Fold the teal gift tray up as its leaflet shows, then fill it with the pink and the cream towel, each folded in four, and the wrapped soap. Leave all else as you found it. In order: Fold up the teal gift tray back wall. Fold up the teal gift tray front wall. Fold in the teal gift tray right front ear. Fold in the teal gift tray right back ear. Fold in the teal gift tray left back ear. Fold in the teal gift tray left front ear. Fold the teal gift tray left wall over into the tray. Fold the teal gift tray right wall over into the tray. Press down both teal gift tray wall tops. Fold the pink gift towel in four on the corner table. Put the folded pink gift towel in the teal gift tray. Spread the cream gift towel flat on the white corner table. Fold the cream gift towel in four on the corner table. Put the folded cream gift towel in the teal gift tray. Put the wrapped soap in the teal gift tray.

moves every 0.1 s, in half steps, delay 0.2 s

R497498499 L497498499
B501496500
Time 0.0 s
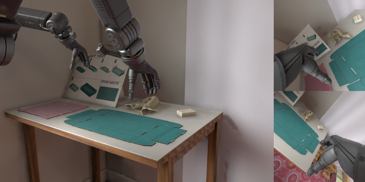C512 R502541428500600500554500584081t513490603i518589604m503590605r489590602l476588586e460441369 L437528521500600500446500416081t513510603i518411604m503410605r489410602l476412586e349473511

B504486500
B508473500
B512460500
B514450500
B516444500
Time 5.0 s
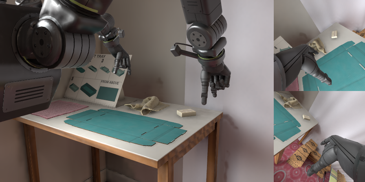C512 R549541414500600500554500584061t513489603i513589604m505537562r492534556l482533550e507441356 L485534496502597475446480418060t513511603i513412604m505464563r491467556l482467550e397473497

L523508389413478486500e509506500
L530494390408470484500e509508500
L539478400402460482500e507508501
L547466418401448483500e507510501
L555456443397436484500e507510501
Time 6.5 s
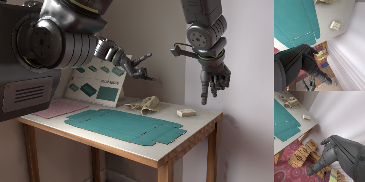C512 R549541414500600500554500584061t513489603i513589604m505537562r492534556l482533550e507441356 L513528485597486479487401506060t513511603i513412604m505464563r491467556l482467550e401477497

L392598622387368537500e464536523
L379596593383374537500e458538523
L374590560379380534500
L376578526381390533500
L384562501384400530500
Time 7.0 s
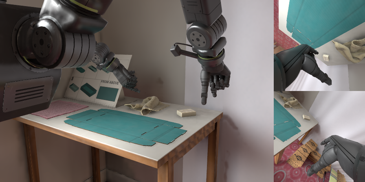C512 R549541414500600500554500584061t513489603i513589604m505537562r492534556l482533550e507441356 L495548518568533565475427564060t513511603i513412604m505464563r491467556l482467550e395483501

L396548478390412527500e452536515
L410530465399424525500
L427516458407436522500
L442504458419448519500
L454494461428458515500e469524505
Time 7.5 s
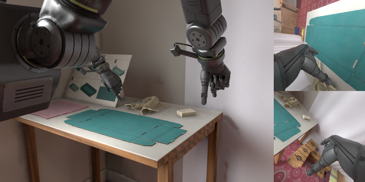C512 R549541414500600500554500584061t513489603i513589604m505537562r492534556l482533550e507441356 L472561516517588545438474574060t513511603i513412604m505464563r491467556l482467550e384490504

L464490468441468511500
L473488475456476509500
L483490481469484505500
L489494490482492504500
hold
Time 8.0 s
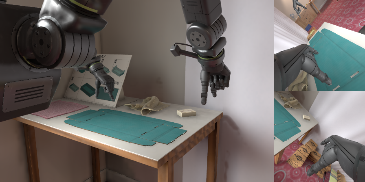C512 R549541414500600500554500584061t513489603i513589604m505537562r492534556l482533550e507441356 L464561508501600506421497561060t513511603i513412604m505464563r491467556l482467550e378495505

L497498497
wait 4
L497498499
L497498497
hold
hold
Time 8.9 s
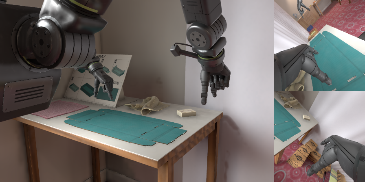C512 R549541414500600500554500584061t513489603i513589604m505537562r492534556l482533550e507441356 L463561507500600500420500560060t513511603i513412604m505464563r491467556l482467550e377496506

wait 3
R501498502502500499500
R506496504505498498500
R514494507511498495500
R520492511516496493500
R524494515520496491500
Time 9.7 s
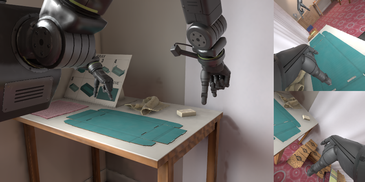C512 R550541415500600501554499584061t513489603i513589604m505537562r492534556l482533550e508442355 L463560507500600500420500560060t513511603i513412604m505464563r491467556l482467550e377495506

R529496520523494492500e542580418
R530500524525496493500e549602413
R532508527528500499500e553624413
R530524533529506507500e558652419
R524548540530514517500e560670438
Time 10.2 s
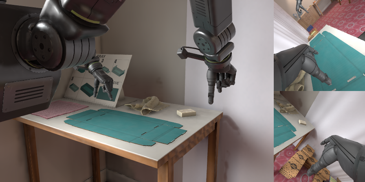C512 R554540418504599512551487585061t513489603i513589604m505537562r492534556l482533550e514454341 L463560507500600500420500560060t513511603i513412604m505464563r491467556l482467550e377496506

R510580552528520534500e563692465
R489608573522524549500e565698504
R459626606515520559500
R425628641506514563500e566690589
R393616668497504558500e561658633
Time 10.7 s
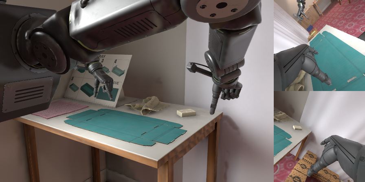C512 R559551427493594533562478576061t513489603i513589604m505537562r492534556l482533550e526486330 L463560507500600500420500560060t513511603i513412604m505464563r491467556l482467550e377496506

R365592689488494547500e554622675
R349564696479484531500e544574704
R345538689473478514500e529534719
R354514670470478496500e512492720
R372496646470478481500e495458710 L497498499
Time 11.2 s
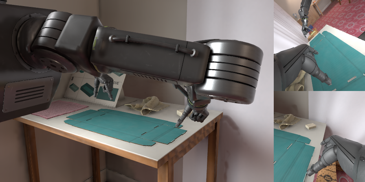C512 R542572455461586534568502573061t513489603i513589604m505537562r492534556l482533550e537517355 L463560507500600500420500560060t513511603i513412604m505464563r491467556l482467550e377495506

R398478624472482466500e477432696
R425466603475486459500e464416671
R450458585481492452500e455408649
R473452571485496452500e448406624
R486450557491500454500e449418597
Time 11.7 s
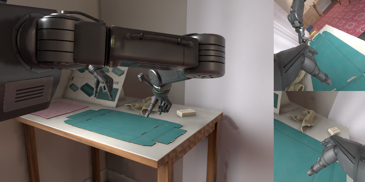C512 R516574486463592510558515580061t513489603i513589604m505537562r492534556l482533550e537510395 L463560507500600500420500560060t513511603i513412604m505464563r491467556l482467550e377495506

R498452545495500459500e454432573
R503458531498502466500e462448552
R502472519e472460534
R501484508499500487500e483480521
hold
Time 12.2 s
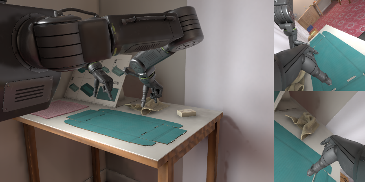C512 R512565500495600500559503581061t513489603i513589604m505537562r492534556l482533550e528494414 L463560507500600500420500560060t513511603i513412604m505464563r491467556l482467550e377495506

R500496500
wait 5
R498498496
hold
hold
hold
R499500498t500501500 L499502498
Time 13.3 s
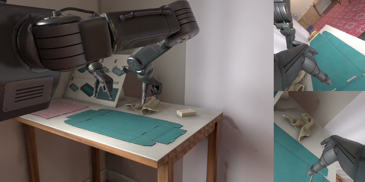C512 R513563501500600500559500581061t513489603i513589604m505537562r492534556l482533550e526491416 L463560507500600500420500560060t513511603i513412604m505464563r491467556l482467550e377495506

R498504501t500503501i500497501 L501506497
R499512503 L501516497
R499518507t500504501i500495501 L502524495
R498524510t500509502i500491502r500500499l500500499 L502532495
R499528512t500503500i500497500r500501500 L504536494
R499530513t500504499i500497499r500500501 L504538494e511518500
R499530513t500512501i500487501m500500498r500500499 L504540494e515518500
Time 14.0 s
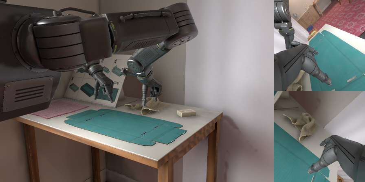C512 R513565502500600500559500581054t513494605i513584605m505537562r492534555l482533550e525493418 L463563507500600500420500560060t513511603i513412604m505464563r491467556l482467550e377497506

R499530513t500500499i500500498m501500500r500499500l501500501 L502540495
R499530513t500500496i500499493r499500500 L502540495
R498530514t500499493m500500501r500500501 L504540494
R498532514t500502494i500499494e485522520 L504540494
R498530514t500503494i500497494e483518521 L504540494500498500500
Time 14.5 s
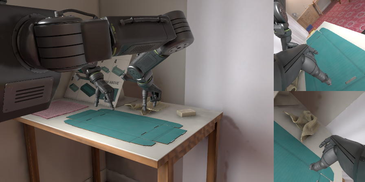C512 R513572505500600499559500581042t513501604i513575603m506537562r491533555l482533550e524497421 L464572506500600500420500560060t513511603i513412604m505464563r491467556l482467550e380501506

R499530512t500504493i500496494 L503540497
R499528512t500505494i500496495 L502540495
R499526512t499504495i500496497 L502534495
R500520509t500504498i500499500 L502526495
R498514505t500508499i501493499m500500499r500500498l500500498 L503518497
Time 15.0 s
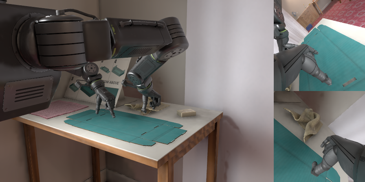C512 R512578508500600499559501581035t513506594i513571593m505537562r492534556l482533550e521501424 L465579505500600500419500559060t513511603i513412604m505464563r491467556l482467550e382506506

Rt500501500i500499500m500499500r500500499l500500499
hold
Rm500500501r500500501l500500501
hold
Li500498499
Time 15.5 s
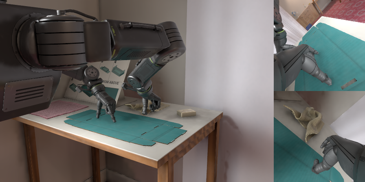C512 R512581510500600500559500581027t513512591i513567592m505536562r492534555l482533549e520504426 L465584505500600500419500559060t513511603i513412604m505464563r491467556l482467550e383508505

hold
R499500498
R499502498 L499500498i500496499
R499506498499500503500
R499508498497500503500 L499502498
R500512500495500504500 L499502498i501500500
R500514500493500505500 L499502498i500501500
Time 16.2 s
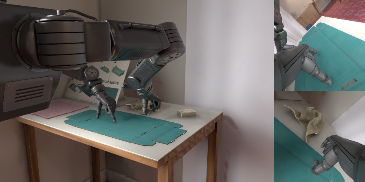C512 R512582510499600499559501581029t513511591i513567592m505537563r492534556l482533550e519504426 L465584505500600500419500559061t513511603i513410603m505464563r491467556l482467550e383509505

R499514498493500505500 L499504498
R499514498493500505500
R499514498493500505500 L499504498i500501501
R500516500
R502514499495500502500 L499506498i500502501
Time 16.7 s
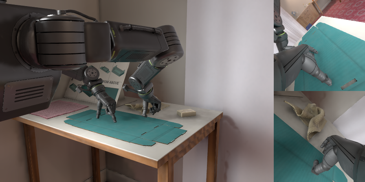C512 R512585510496600495559506581029t513511591i513567592m505537563r492534556l482533550e518506427 L465585505500600500419500559062t513511603i513410603m505464563r491467556l482467550e383509505

R502510499495500502500 Lt500498501
R499506498
R499504498 L497506499i500502501
hold
hold
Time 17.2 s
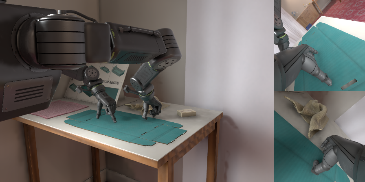C512 R513587510494599491559510580029t513511591i513567592m505537563r492534556l482533550e517508428 L465585505500600500419500559062t513511603i513410604m505464563r491467556l482467550e383509505

Li501502501
Lt500497501
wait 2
R496500495 Li500503501
R495500493i500501500
R494500492
R494500492 Lt500497501
R494500492
R493500490 Li501503501
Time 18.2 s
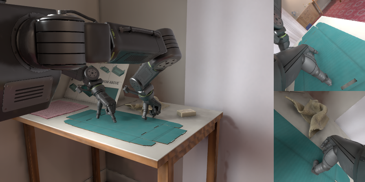C512 R512587509494599492559510580029t513511591i513568591m505537563r492534556l482533550e517508427 L465585505500600500419500559061t513511603i513410604m505464563r491467556l482467550e383509505

R494500492 Lt501496501
R496500491i500499501 Li501504501
R497500493
hold
Ri500498500
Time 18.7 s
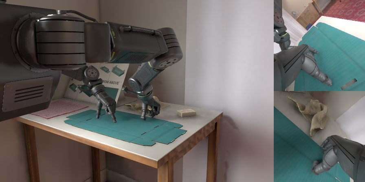C512 R511587508494599492559510580029t513511591i513569591m505537563r492534556l482533550e518508427 L465585505500600500419500559061t513511603i513410603m505464563r491467556l482467550e383509505

Ri500497500 Li500505502
Lt500495502i500507502
Li500508502
Ri500496500 Li500509502
Li500509502
Li500510502
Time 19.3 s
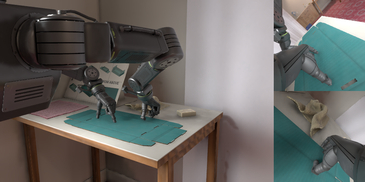C512 R511587508494599492559510580029t513511591i513569591m505537563r492534556l482533550e519507426 L465585505500600500419500559061t513511603i513411604m505464563r491467556l482467550e383509505

Li500511503
Li500512503
Ri500496500
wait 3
Lt500494501
Ri500496499
R497498497
R497496497
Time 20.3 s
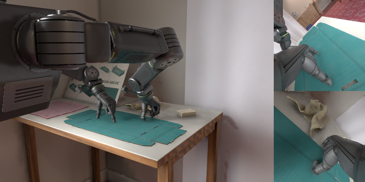C512 R511587508494599492559510580029t513511591i513568592m505537563r492534556l482533550e519507426 L465585505501600499419501559060t513511603i513414605m505464563r491467556l482467550e383509505

R497492497i500495500
R497488497
R496484495i501495499
R496482495e502488499
R496484495i500500499e500484500 Lt500498500
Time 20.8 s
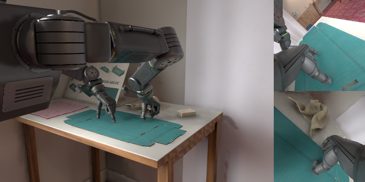C512 R511586507494599491559511580029t513511591i513568592m505537563r492534556l482533550e519507426 L465584505500600499419501559056t513509603i513415605m505464563r491467556l482467550e383509505

R496486495i499503500
R496486495i499504501 Lt500498500
R496486495 Lt500497500
R498488495 Lt500498500
R498492496
